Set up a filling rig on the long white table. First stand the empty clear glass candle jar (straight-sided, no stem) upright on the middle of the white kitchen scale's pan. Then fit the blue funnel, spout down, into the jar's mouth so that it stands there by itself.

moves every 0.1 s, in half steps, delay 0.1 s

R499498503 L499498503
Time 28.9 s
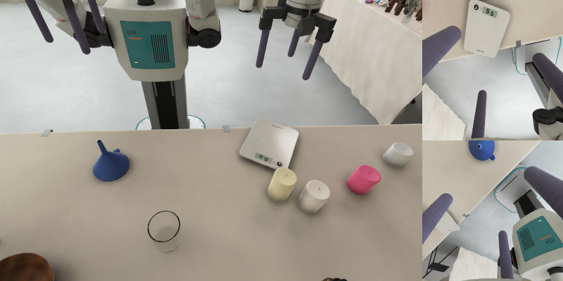C547 R424556381500600500400500493116e349514441 L547568382500600500400500493116e481508455

R498502501499500498500 L495502497
R498510501496500495493 L488506489
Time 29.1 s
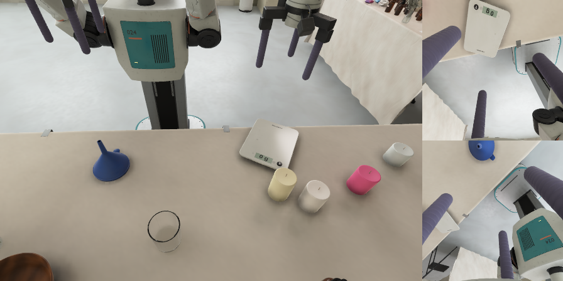C547 R424556381500600500400500493116e349514441 L547568382500600500400500493116e481508455

R495522497494502489500 L475516474498500501500
R494534494491502484485 L460526458
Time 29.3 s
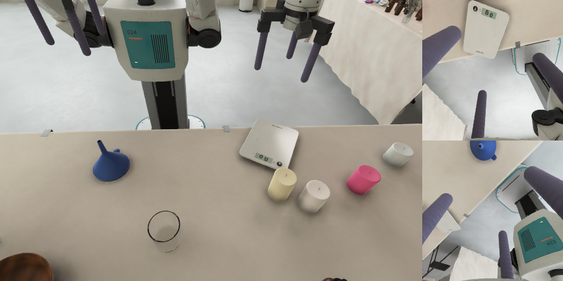C547 R424558380503600498400502493115e347515441 L545570380500600500400500493116e481508454

R491546490487504479500 L446536444497500499500e491514478
R490554488485504473493 L437544434496500499497e493514479
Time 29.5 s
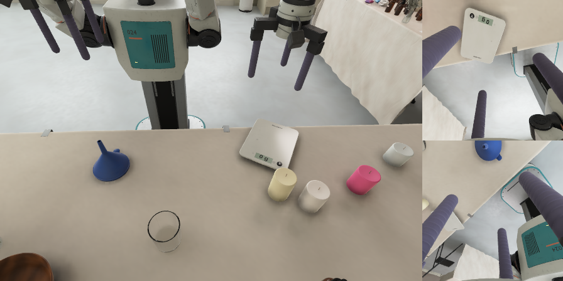C547 R423562379509599494401509494101e342518440 L540573374500600499400500493116e479509452

R490556488485504471500 L435546433494500502500e502512479
R493556490485504471493 L435546433e517506480
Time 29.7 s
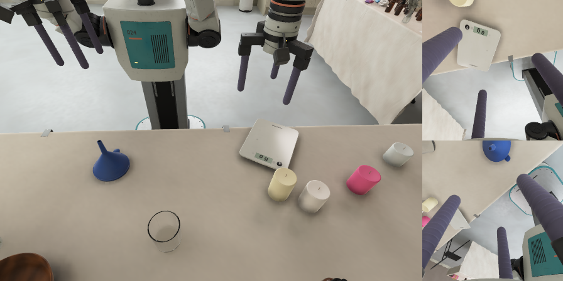C547 R422569378519597488402519495094e332523440 L533579366500600498400500493113e478511450

R493556490485504471500 L436546430496500499500e522508476
R493556490485504471492 L435546428494500500500e520514471
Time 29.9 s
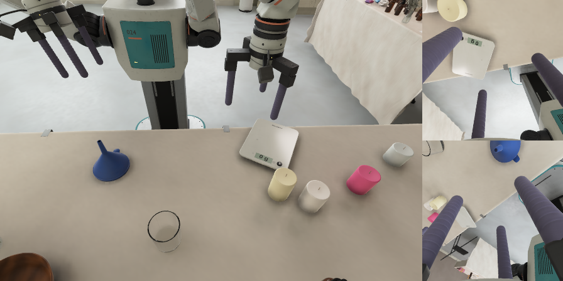C547 R421575376529594482404529495087e323530440 L526584359500600497400499493113e480511448

R490556488485504471500 L435546428494500502500e513524462
R492554488485504471493 L436546430494500502497e512528458
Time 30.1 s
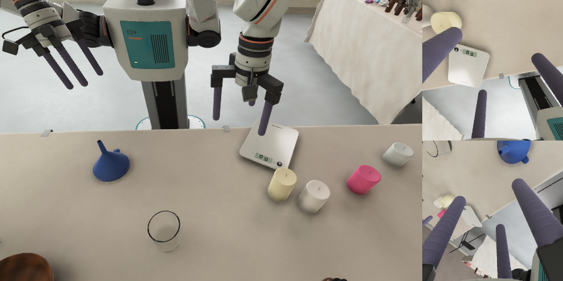C547 R420582375539589476408539495079e315537441 L518589351500600495400499493113e482513446

R492554488485504471500 L436548430494500502500e511532455
R491554490485504471493 L438548429494500500500e512536452
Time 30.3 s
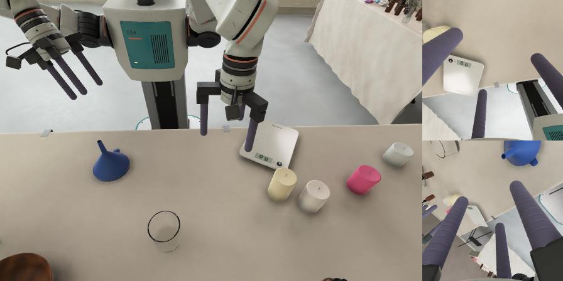C547 R419588373548583471413548494072e308546443 L511594343499600494400499493110e483516441

R491554490483504472500 L438546429494500500500e505542448
R491554490483504472492 L436546430e493552444
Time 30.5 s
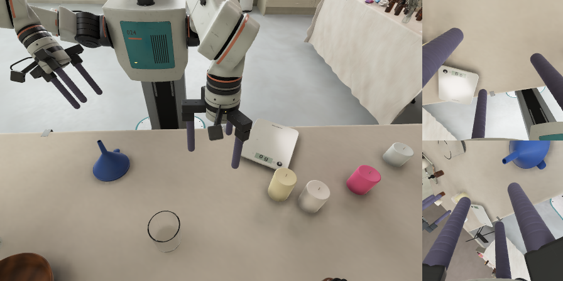C547 R418594372556575465418557492065e301554446 L504600335499600492400499493110e484519437

R491552490485504471500 L436546430496500501500e492560442
R490554488485504471493 L435548428494500502497e503564442
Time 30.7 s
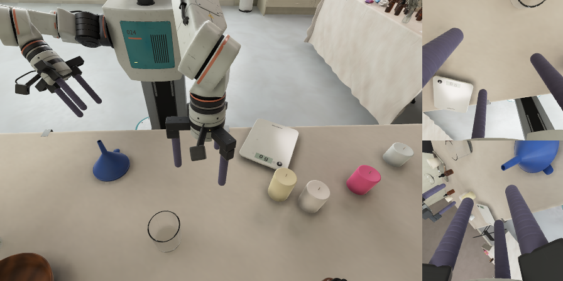C547 R417600371563567459424565489057e296562450 L496605327499600492400499493110e483524431

R490552488485506473500 L440548429494500502500e503572442
R491552490485506473493 L440548429494500502500e498584442
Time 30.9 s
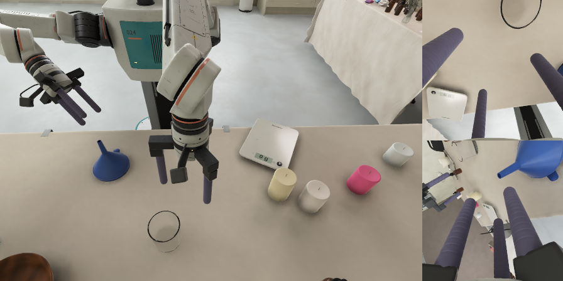C547 R415607369569557455432572487050e292571454 L489610319499599490400498493110e483531425

R491548492485504473500 L442544436494500500500
R491540492486502477500 L451536444
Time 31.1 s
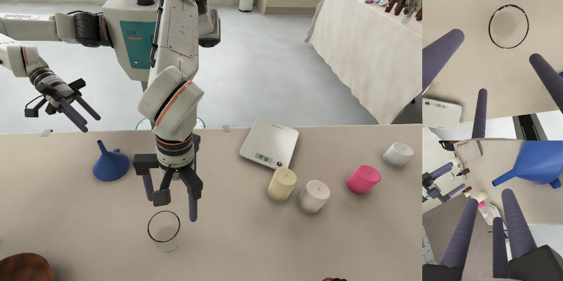C547 R414612368573547450439577484043e290577457 L482616311498599489400498493107e482539418

R494530495488502483500 L463526457
R497520499493502490500 L476520472496500501500
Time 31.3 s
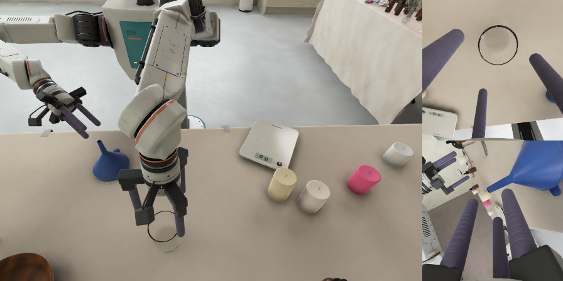C547 R413617367576539448445581480043e288582460 L477619305499599488400498493107e482549413

R499510503496502495500 L487510485
R501502502
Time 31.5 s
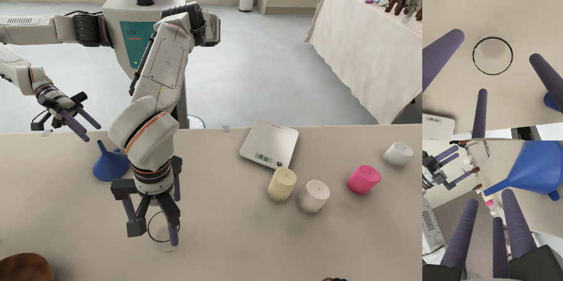C547 R413619367577535446448583479043e288584462 L474622302499599487400498493107e482556410

R503500501499500498500 L501498502
R503498501
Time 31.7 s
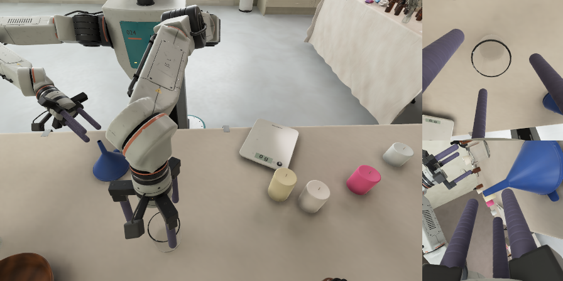C547 R413619367577534446448583479043e287585462 L474622302499599486400498493107e482557409

hold
hold
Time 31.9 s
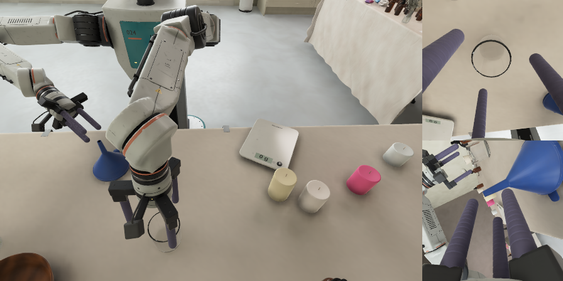C547 R412619367577534446449583479043e287585462 L474622302498599486400498493107e482557409

hold
L502498506
R505496503 L502498508
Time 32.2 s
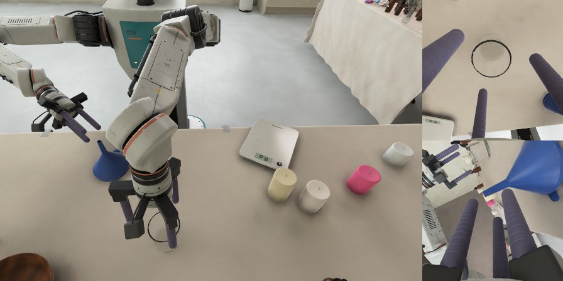C547 R412619367577534446449583479043e287585462 L474622302498599486400497493107e482557409

L505496509
hold
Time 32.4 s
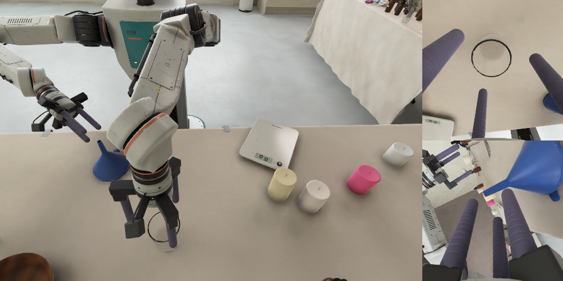C547 R413619367577534446449583479043e287585462 L474622302498599486400497493107e482557410

L502498506
hold
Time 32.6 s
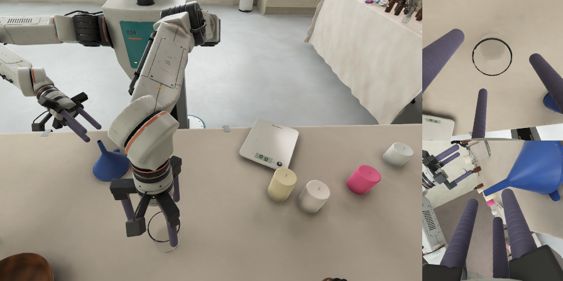C547 R413619367577534446449583479043e287585462 L474621303498599486400497493107e482555410

hold
R508500499 L501506504
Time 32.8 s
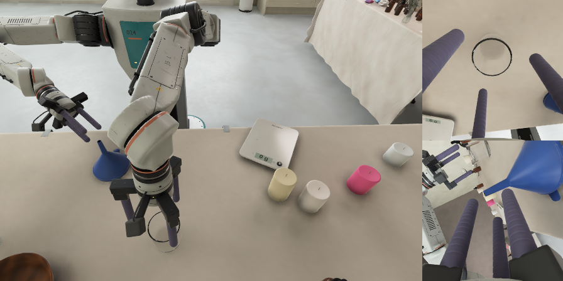C547 R413619367577534446449583479043e287585462 L474622303498599486400497493107e482556410

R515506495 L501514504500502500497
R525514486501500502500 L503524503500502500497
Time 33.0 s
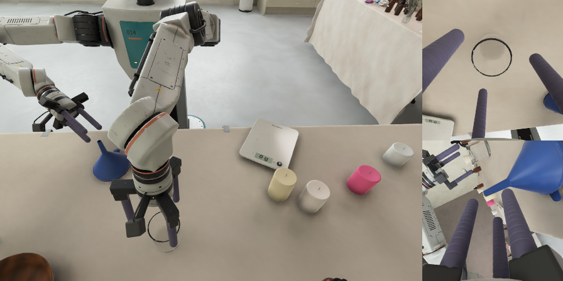C547 R414619366577534446449583479043e288584461 L474623303498599486400498493107e482556410

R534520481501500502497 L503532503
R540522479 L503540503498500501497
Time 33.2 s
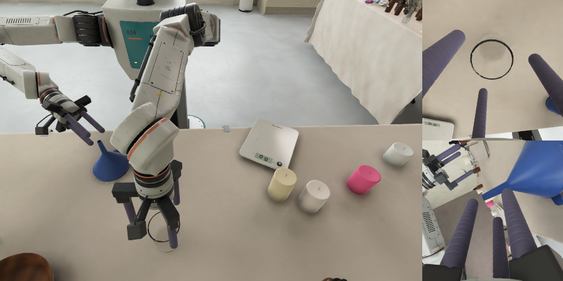C547 R417621364577535446448583479043e289583457 L474626303499599486400498494104e482556410

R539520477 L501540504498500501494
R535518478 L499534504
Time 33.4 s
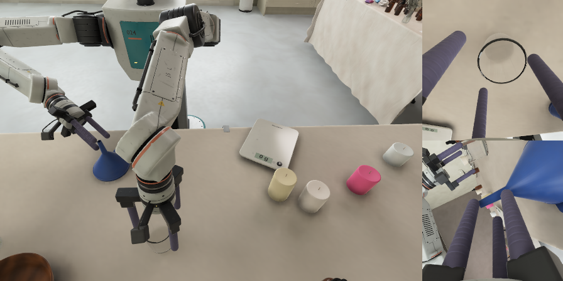C547 R421624361577535447448583479040e291583451 L474631303498599486400497494098e481557410

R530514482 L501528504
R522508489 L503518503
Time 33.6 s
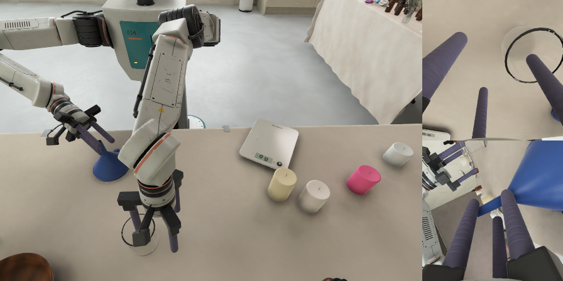C547 R424626359577535447448583479040e294584446 L474634303498599486400497494098e480557410

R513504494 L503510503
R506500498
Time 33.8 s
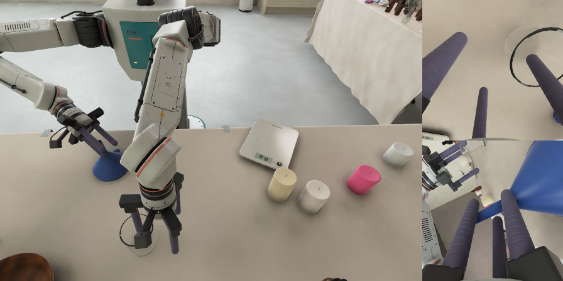C547 R426627357577535446448583479040e295585443 L474636302498599486400497494098e480558409

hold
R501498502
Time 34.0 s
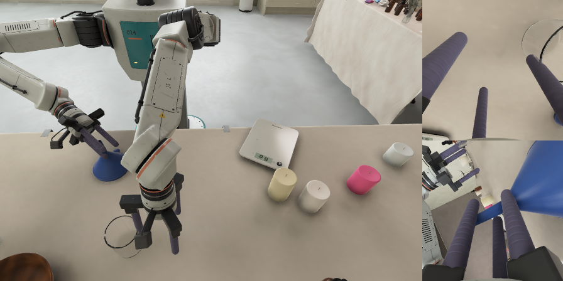C547 R427627357577535446448583479040e296586442 L474637303498599486400497494098e480558409

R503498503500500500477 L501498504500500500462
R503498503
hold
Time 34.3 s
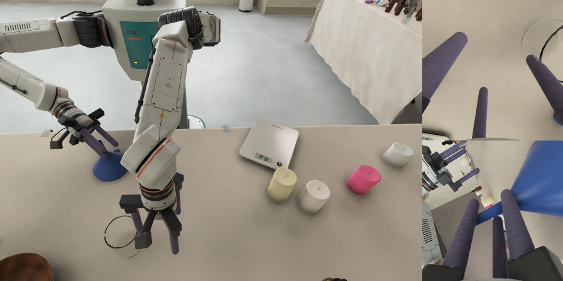C547 R427627357577534446448583479040e296586442 L474637303498599486400498494098e480558409

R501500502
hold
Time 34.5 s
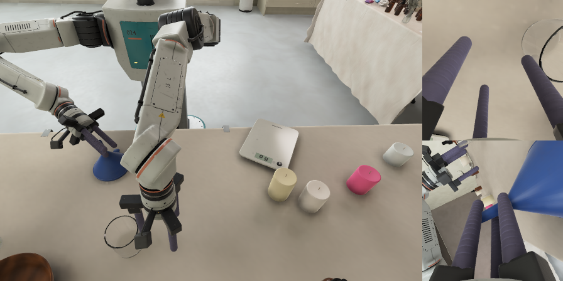C547 R427627357577534446448583479027e296586442 L474637303499599486400498494071e480558409

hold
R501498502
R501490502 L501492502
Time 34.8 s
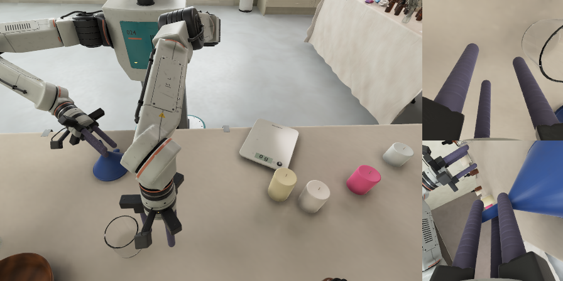C547 R427627357577535446448583479026e296586442 L474637303498599486400498494060e480558409

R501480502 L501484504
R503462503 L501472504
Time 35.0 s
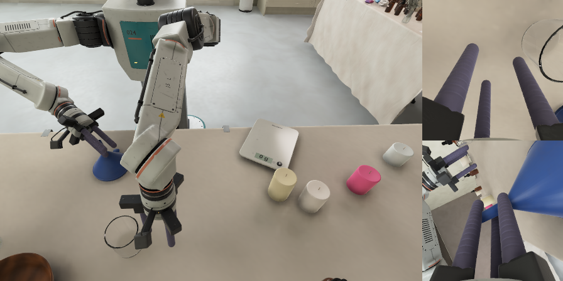C547 R427627357577535446448583479026e296585442 L474636302498599486400498494060e480558409

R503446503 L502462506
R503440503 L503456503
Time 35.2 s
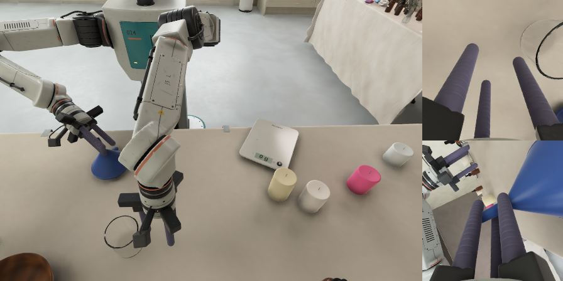C547 R426623357577534446448583479026e295583443 L474634302499599486400498494060e481558410

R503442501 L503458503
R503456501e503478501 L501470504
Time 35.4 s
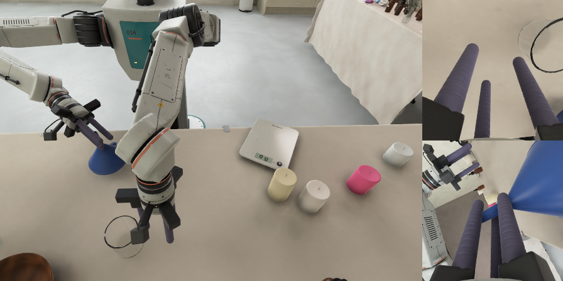C547 R427617357577534446448583479026e296578443 L474629303498599486400498494060e481556410

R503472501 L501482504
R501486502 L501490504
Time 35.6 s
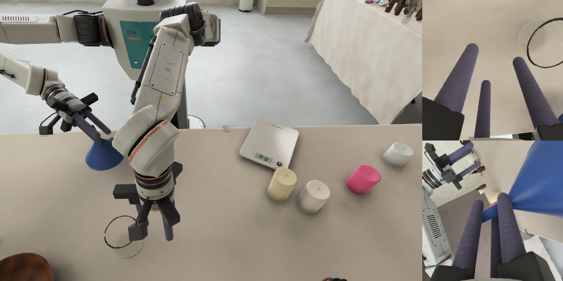C547 R427612357577535446448583479026e296575444 L474626302498599486400497494060e482556410

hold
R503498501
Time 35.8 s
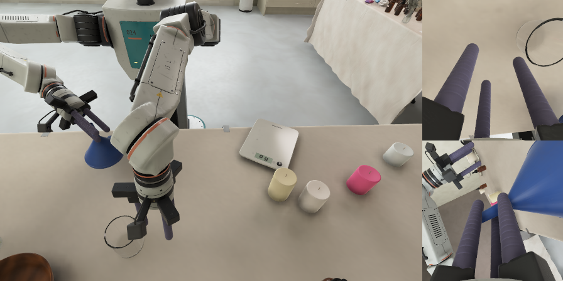C547 R427610357577535446448583479026e296575444 L474625302498599486400498494060e482556410

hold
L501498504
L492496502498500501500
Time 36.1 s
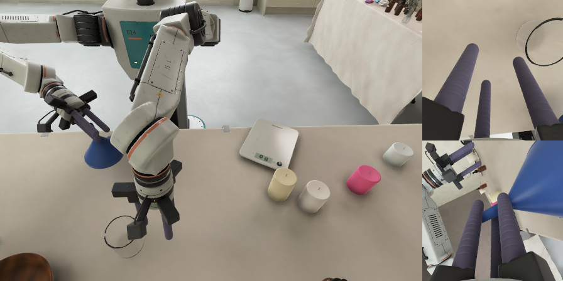C547 R427610357577535446448583479026e296575444 L474625302498599486400498494060e482555410

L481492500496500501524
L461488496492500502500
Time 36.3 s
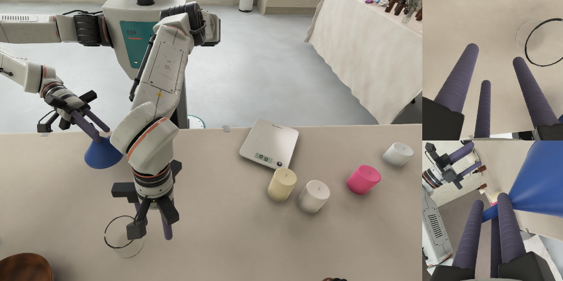C547 R427610357577535446448583479026e296575444 L473624302498599486400497494060e481555410

L441488493489500504540
L427492489489500506500
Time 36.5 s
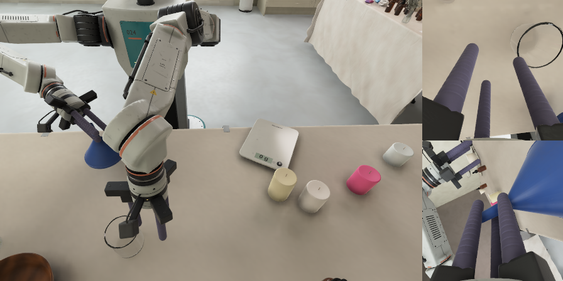C547 R427610357577535446448583479026e296575444 L469623301498599483400496494067e479555411

L423498489489500506514
L436510491489500504500e482514497
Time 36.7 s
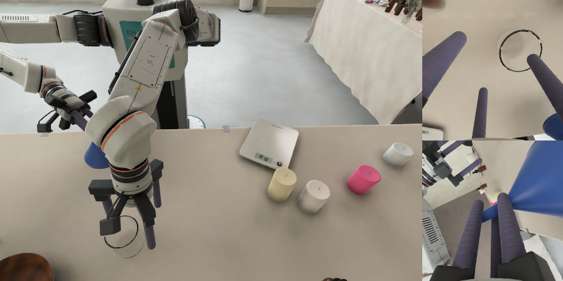C547 R427610357577534446448583479026e296575444 L461622300496598479400494494100e476555412

L455518496492500502500e493514498
L479530498495500504500e502516493
